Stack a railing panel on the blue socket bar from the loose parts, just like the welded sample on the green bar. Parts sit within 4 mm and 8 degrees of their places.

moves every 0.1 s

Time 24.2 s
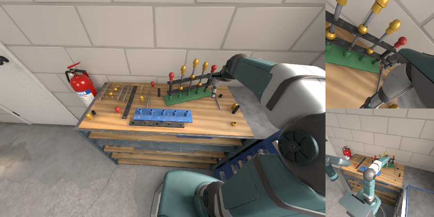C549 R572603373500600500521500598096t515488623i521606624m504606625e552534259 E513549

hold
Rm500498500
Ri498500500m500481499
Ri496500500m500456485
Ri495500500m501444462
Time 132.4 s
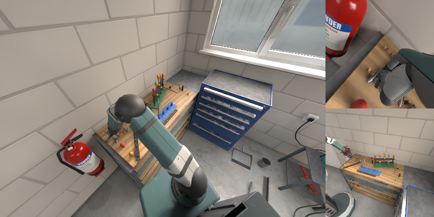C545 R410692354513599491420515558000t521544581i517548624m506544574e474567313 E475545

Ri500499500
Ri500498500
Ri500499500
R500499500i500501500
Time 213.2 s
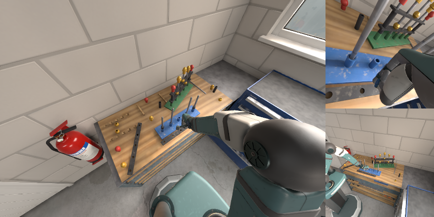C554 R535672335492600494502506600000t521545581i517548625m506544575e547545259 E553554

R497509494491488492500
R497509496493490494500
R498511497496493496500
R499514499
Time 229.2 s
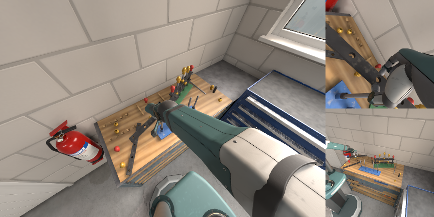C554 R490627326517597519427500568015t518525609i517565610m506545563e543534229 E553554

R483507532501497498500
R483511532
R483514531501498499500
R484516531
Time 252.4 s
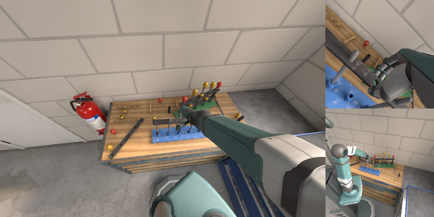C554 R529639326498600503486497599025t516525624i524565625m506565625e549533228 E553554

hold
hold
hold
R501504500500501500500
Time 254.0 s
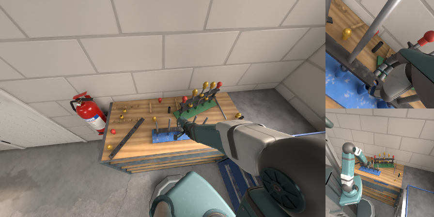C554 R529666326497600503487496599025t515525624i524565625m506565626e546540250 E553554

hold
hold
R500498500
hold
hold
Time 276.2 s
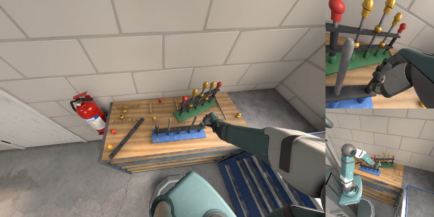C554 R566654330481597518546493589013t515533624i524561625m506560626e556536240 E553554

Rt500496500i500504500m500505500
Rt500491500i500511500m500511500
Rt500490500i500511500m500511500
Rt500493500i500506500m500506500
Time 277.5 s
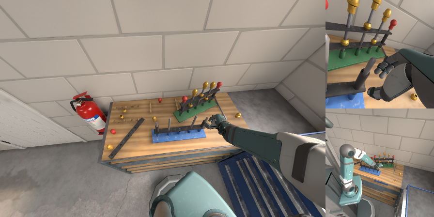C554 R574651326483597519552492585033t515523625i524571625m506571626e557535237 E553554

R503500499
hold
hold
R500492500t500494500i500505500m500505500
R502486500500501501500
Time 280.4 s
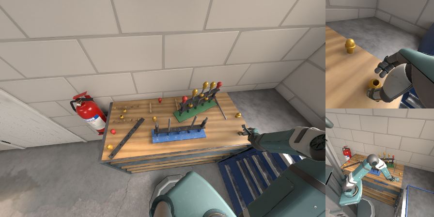C554 R640681326486591540594500533039t515520625i524574625m506574626e593559260 E553554

R500510499500500500500t500505500i500495500m500494500
R500504499t500505500i500495500m500494500
Rt500500499i500495500m500494500
Rt500499500i500495500m500494500
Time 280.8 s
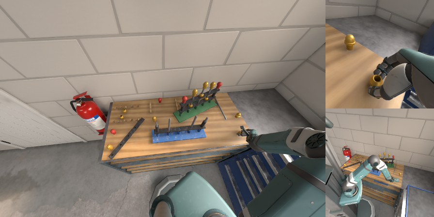C554 R640685326486591540595500533026t516526625i524567625m506566626e594561262 E553554

Ri500495500m500499500
Ri500495500
Rt500504499i500499499m500497498
Rt500509498i499498499m500494498
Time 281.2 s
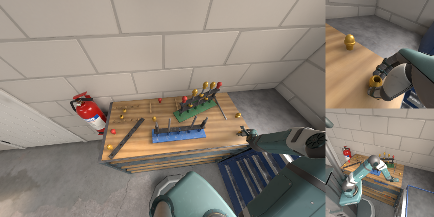C554 R640685326486591540595500532026t515524625i524564626m506565626e594561262 E553554

R500498500t500508498m500495498
R500489500t500508498i499497499m500496499
R499480500t501509498i500496499
R494475499500499500500m500495498
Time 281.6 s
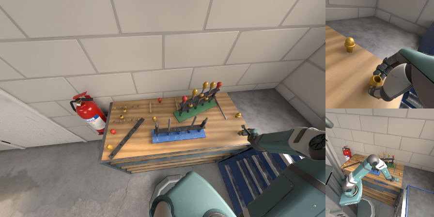C554 R640681326486591540595500533024t515525624i524564625m506564625e592558260 E553554

R486474499500498500500t501510498i500495499
R474471499500496500500t501511498i499495499m500494498
R461469498500494501500t501512497i499494498
R454468497499493501500t501513497m500493497
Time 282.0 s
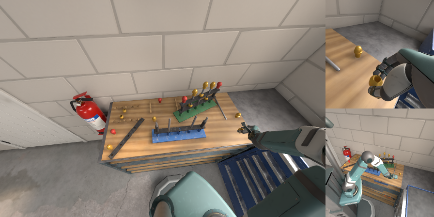C554 R630669325484591539593500537023t515526624i524564625m506563625e583549253 E553554

R452469497499492501500
R451469498499491501500
R449469498500491501500
R449469498500491501500
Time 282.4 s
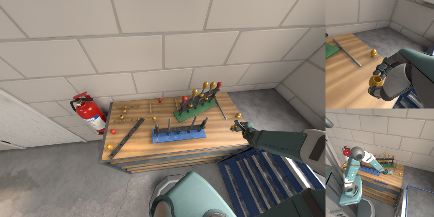C554 R610656323479591536588501548023t515526624i524564625m506563625e570539243 E553554

R449470498499490501500
R449470498499489501500
R447470499499488500500
R447469499499488501500
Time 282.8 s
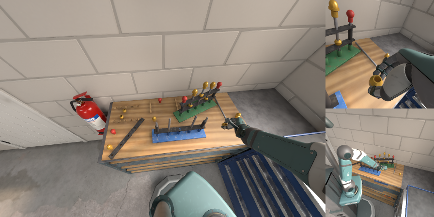C554 R590644321474591532579501561023t516526624i524564625m506563625e558533228 E553554

R448470499499488501500
R448470499499487501500
R447470500499487501500
R445472501500486501500
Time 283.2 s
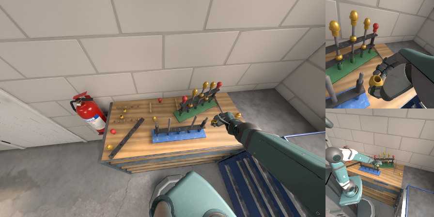C554 R569631320469592525568502574023t516526624i524564625m506563625e552532214 E553554

R444475501500485501500
R442479503500485501500
R441483505500485501500
R439488506500484501500
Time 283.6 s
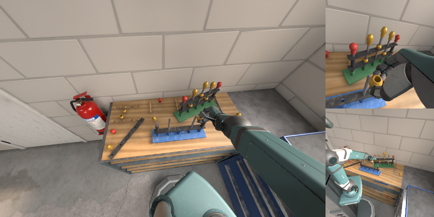C554 R547623320464592518551502586023t516526624i524564625m506563625e551532207 E553554

R438492507501485501500
R438496507501485502500
R440499508501486502500
R449500507501489502500
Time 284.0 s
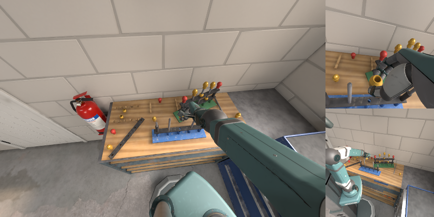C554 R523621323461591511532502595023t516526624i524564625m506563625e552532212 E553554

R459502505501492502500
R474506502501495501500
R486509501501497501500
R494508500
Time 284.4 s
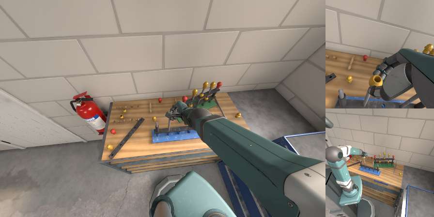C554 R513623324459591509524501597023t516526624i524564625m506563625e551532217 E553554

hold
hold
hold
R499500500500498499500
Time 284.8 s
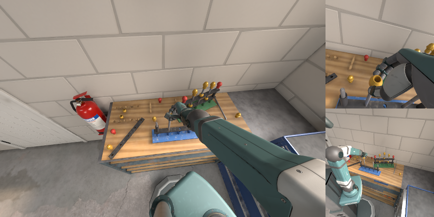C554 R511624324459591509524501597023t516526624i524564625m506563625e550532218 E553554

R499502501499496497500
R499502501499496496500
R499503500499496497500
R499506499499497498500
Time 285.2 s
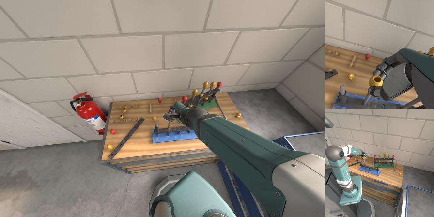C554 R511625324463593506518501598023t516526624i524564625m506563625e550532219 E553554

R499509500499498498500
R500511500
R500513500
R500521500
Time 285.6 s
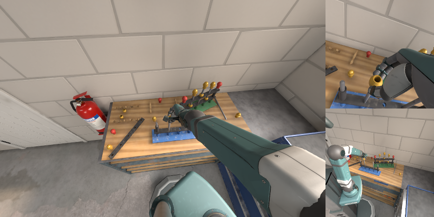C554 R511630324464593505517502599023t516526624i524564625m506563625e549532222 E553554

R500530500
R500538500
R500541500
R500541500
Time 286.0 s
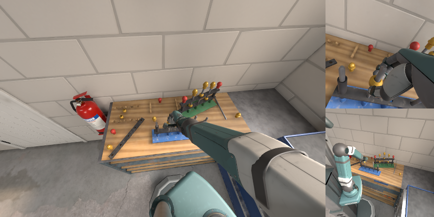C554 R511647324464593504517502599023t516526624i524564625m506563625e546534233 E553554

R501540500
R501535500
R501529499
R500520499
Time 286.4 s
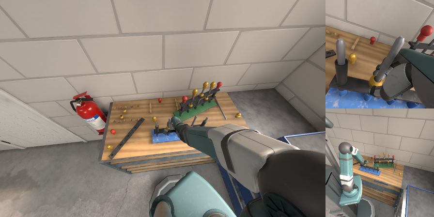C554 R511661324464593504517502599023t516526624i524564625m506563625e542538245 E553554

R500512500
R501506500
hold
hold
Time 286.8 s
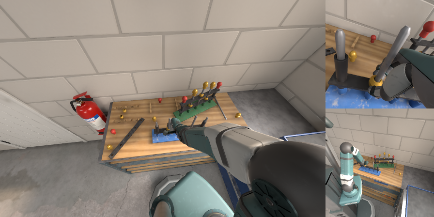C554 R511663324464593505517501599023t516526624i524563625m506563625e541540248 E553554

hold
R500500500
Rt501510498i499496499m500496499
Rt500503500i500499500m500499500
Rt500499500i500501500m500501500
Rt500497500i500503500m500503500
Rt500495500i500505500m500505500
Rt500492500i500511500m500512500
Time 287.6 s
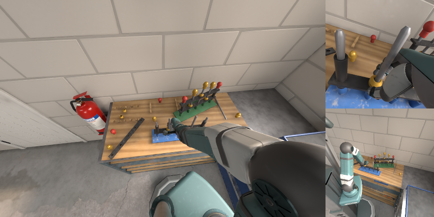C554 R511663324464593505517502599029t516523624i524566625m506566625e541540248 E553554

Rt500495500i500509500m500510500
Rt500498500m500506500
hold
hold
R500498500
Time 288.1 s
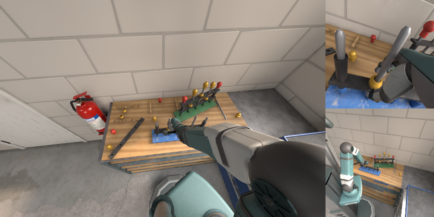C554 R511663324464593505517502599042t516518625i524575625m506575625e541540248 E553554

R503491499500501500500
R506484499
R508481498500502500500
R507483499
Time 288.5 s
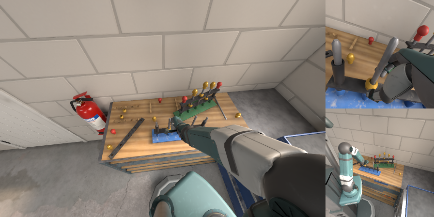C554 R512659324464593505518501598042t516518625i524575625m506575625e543537243 E553554

R504489500
hold
hold
hold
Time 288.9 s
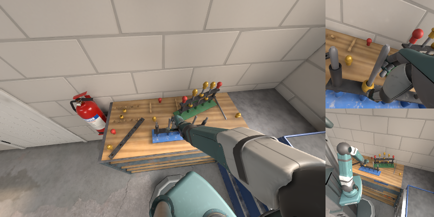C554 R514655324464593505519502598042t516518625i524575625m506575625e544536241 E553554

R500492500t499502500i500498500m500499500
R498482500500499500500
R491474500501495498500
R483469500503491496500
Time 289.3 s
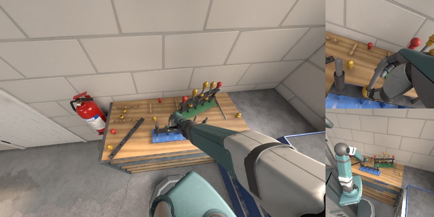C554 R512649324465594505516501599039t515520625i524574625m506574625e545535236 E553554

R476465501504487494500
R471462501505485493500
R468466503505484493500
R465473507505483493500
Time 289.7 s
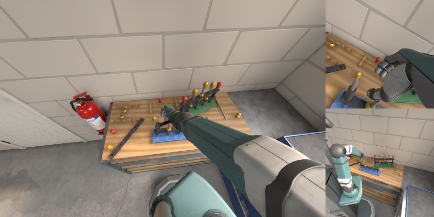C554 R500633325474597505492492599039t515520625i524573625m506574625e546533228 E553554

R463483511505483492500
R462491515506484492500
R462499519506484493500
R461506522507484492500
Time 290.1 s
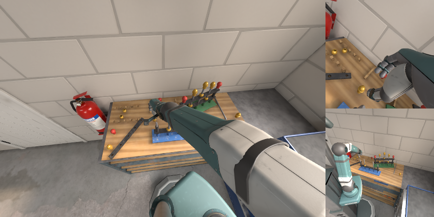C554 R485630333485598508467487594039t515520625i524573625m506574625e541535234 E553554

R459513525507484492500
R458518527507485492500
R458521527507485492500
R459523527508485492500
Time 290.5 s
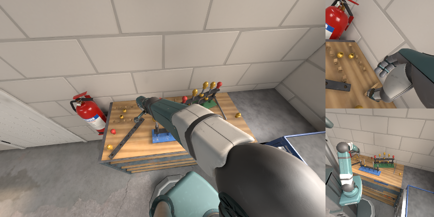C554 R469637344495599515445484582039t515520625i524573625m506574625e531542248 E553554

R459524527508485492500
R459525526508485491500
R460526524507485491500
R460527523507485491500
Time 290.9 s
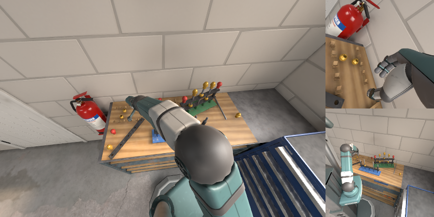C554 R452648355504597525426486566039t515520625i524573625m506574625e519554261 E553554

R461528523508485491500
R461528522508485491500
R462529521507485491500
R462530520507485490500
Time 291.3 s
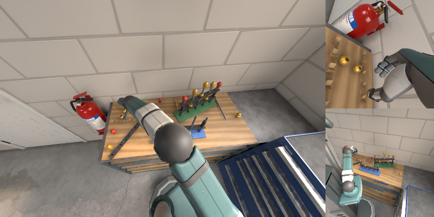C554 R438658364510593535414491550039t515520625i524573625m506574625e508571271 E553554

R463530519507486491500
R465529519507487492500
R471526515506489493500
R479522511505492495500
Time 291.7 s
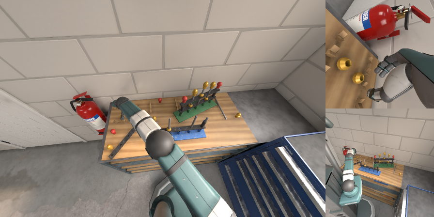C554 R424669372514588545405499532039t515520625i524573625m506574625e499595277 E553554

R489518506503496498500
R496516502
R499510500
R500504499
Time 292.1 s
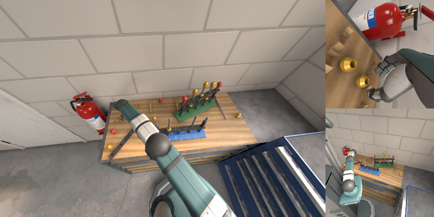C554 R421676373514587547404500528039t515520625i524573625m506574625e497605278 E553554

hold
hold
R500511500501499500500
R501521499t500505500i500496500m500495500
